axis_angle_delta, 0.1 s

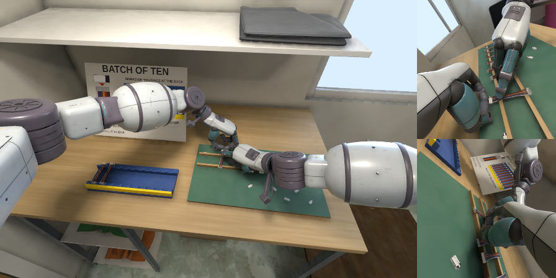R 671 -130 18, 45 -7 -89, 61 75 25, 0, tips 44 96 117, 40 137 149, 7 50 80. L 748 -66 10, -13 -7 -99, -3 100 -6, 0, tips 24 -48 133, 28 -64 136, 9 -54 86. Base. Head 0 46. Camera 199 0 630, 70 0 -71, 0 -100 0

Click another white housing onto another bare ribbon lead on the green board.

right position: 0.1 -0.2 -1.7; rotation: -0.84 0.55 -0.05 4.9; thumb: 0.0 0.0 0.0; index: 0.6 -1.5 0.4; middle: 0.0 0.0 0.0
left position: -0.2 0.0 -0.3; rotation: -0.08 1.00 -0.01 0.2; thumb: 0.0 -0.2 -0.1; index: 0.0 0.2 -0.1; middle: 0.0 0.0 -0.1
base: 0.0 0.0 0.0
